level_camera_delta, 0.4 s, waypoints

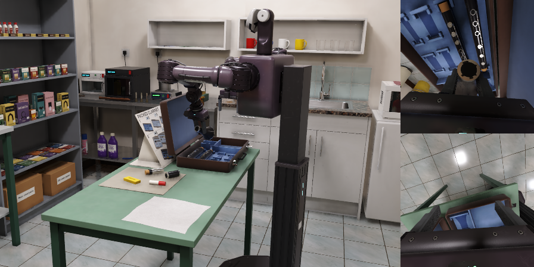R 183 438 2474, 0 100 0, 87 0 -50, 110. L 13 486 2110, 19 95 26, -78 -2 63, 35. Base. Camera 650, 0 23 97, 100 -2 0

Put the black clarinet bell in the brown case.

R500500500 L532526644526470483491 B500500500
